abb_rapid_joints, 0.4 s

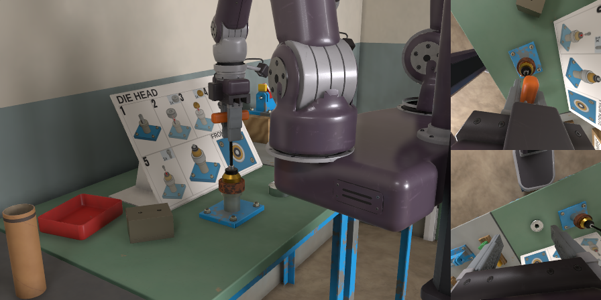R joints -8 -7 25 124 0 38 8, 314 -153 242, 0 0 -100, 0 100 0, 94. L joints -22 18 17 111 0 34 93, 380 57 190, -1 0 -100, 95 -32 -1, 22. Torso joints 786. Base. Camera -374 733 456, 72 -63 -29, -66 -75 -2
T_ROB_R: MoveAbsJ [-8.1,-6.9,24.7,124.0,0.0,38.2,8.1], vmax, fine, tool0;
T_ROB_R: g_MoveTo 94.0;
T_ROB_L: MoveAbsJ [-22.2,17.9,17.2,111.2,0.1,34.0,93.5], vmax, fine, tool0;
T_ROB_L: g_MoveTo 21.5;
Set_torso [785.8];
Set_base [0.0,0.0,0.0];

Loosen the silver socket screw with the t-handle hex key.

T_ROB_R: MoveAbsJ [-8.1,-6.9,24.7,124.0,0.0,38.2,8.0], vmax, fine, tool0;
T_ROB_L: MoveAbsJ [-22.1,17.8,17.9,110.9,0.0,33.4,142.0], vmax, fine, tool0;
T_ROB_L: g_MoveTo 0.0;
Set_base [0.1,0.0,0.0];
